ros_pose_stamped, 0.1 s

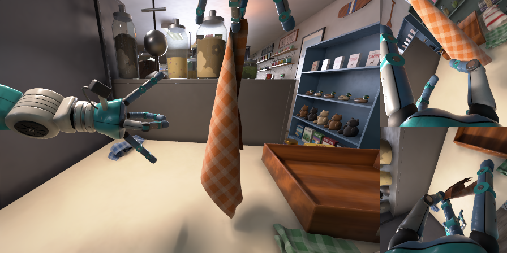R 487 -22 414, 64 -5 -77, -69 40 -61, 0, tips 0 -6 125, 83 0 119, 0 2 126, -75 0 122. L 479 125 228, 42 -90 -14, -91 -42 -1, 34, tips 0 24 123, 96 0 109, 0 -24 123, -96 0 109. Base. Head 9 17. Camera 169 14 316, 94 14 -30, 15 -99 0
right_pose: {position: {x: 0.4868, y: -0.0221, z: 0.4145}, orientation: {x: -0.507, y: 0.791, z: -0.209, w: 0.272}}
right_gripper: {position: 0.0000}
right_thumb: {thumb_x: 0.0000, thumb_y: -0.0060, thumb_z: 0.1250}
right_index: {index_x: 0.0826, index_y: 0.0000, index_z: 0.1191}
right_middle: {middle_x: 0.0000, middle_y: 0.0023, middle_z: 0.1262}
right_ring: {ring_x: -0.0754, ring_y: 0.0000, ring_z: 0.1215}
left_pose: {position: {x: 0.4793, y: 0.1252, z: 0.2283}, orientation: {x: 0.636, y: -0.407, z: 0.555, w: 0.350}}
left_gripper: {position: 0.0344}
left_thumb: {thumb_x: 0.0000, thumb_y: 0.0239, thumb_z: 0.1231}
left_index: {index_x: 0.0961, index_y: 0.0000, index_z: 0.1087}
left_middle: {middle_x: 0.0000, middle_y: -0.0239, middle_z: 0.1227}
left_ring: {ring_x: -0.0963, ring_y: 0.0000, ring_z: 0.1085}
base: {forward: 0.0000, left: 0.0000, turn_left: 0.000}
head: {pan: 0.150, tilt: 0.299}

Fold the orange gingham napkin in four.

right_pose: {position: {x: 0.4845, y: -0.0219, z: 0.4148}, orientation: {x: -0.533, y: 0.768, z: -0.217, w: 0.281}}
right_thumb: {thumb_x: 0.0000, thumb_y: 0.0130, thumb_z: 0.1134}
right_index: {index_x: 0.0842, index_y: 0.0000, index_z: 0.1182}
right_middle: {middle_x: 0.0000, middle_y: -0.0247, middle_z: 0.1095}
right_ring: {ring_x: -0.0751, ring_y: 0.0000, ring_z: 0.1217}
left_pose: {position: {x: 0.4792, y: 0.1251, z: 0.2273}, orientation: {x: 0.633, y: -0.411, z: 0.552, w: 0.354}}
left_gripper: {position: 0.0342}
left_thumb: {thumb_x: 0.0000, thumb_y: 0.0240, thumb_z: 0.1232}
left_index: {index_x: 0.0956, index_y: 0.0000, index_z: 0.1088}
left_middle: {middle_x: 0.0000, middle_y: -0.0241, middle_z: 0.1226}
left_ring: {ring_x: -0.0958, ring_y: 0.0000, ring_z: 0.1091}
